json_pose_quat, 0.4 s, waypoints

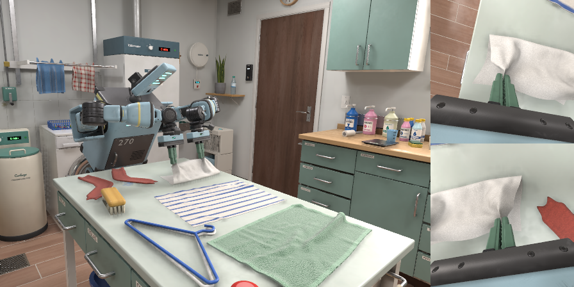R 572 -88 939, 22 -2 -97, -5 -100 1, 2. L 584 77 940, 23 1 -97, -5 -100 -2, 2. Base. Camera 1631 -963 1300, -66 72 -20, 73 68 3
{"right": {"position": [0.572, -0.088, 0.939], "rotation": [0.006, 0.993, -0.024, 0.112], "gripper": 0.002}, "left": {"position": [0.584, 0.077, 0.940], "rotation": [0.007, -0.993, 0.024, -0.117], "gripper": 0.002}, "base": [0.000, 0.000, 0.000]}

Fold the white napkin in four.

{"right": {"position": [0.554, -0.088, 0.924], "rotation": [0.007, 0.991, -0.023, 0.130], "gripper": 0.000}, "left": {"position": [0.565, 0.078, 0.926], "rotation": [0.008, -0.991, 0.024, -0.133], "gripper": 0.000}, "base": [0.000, -0.001, -0.001]}
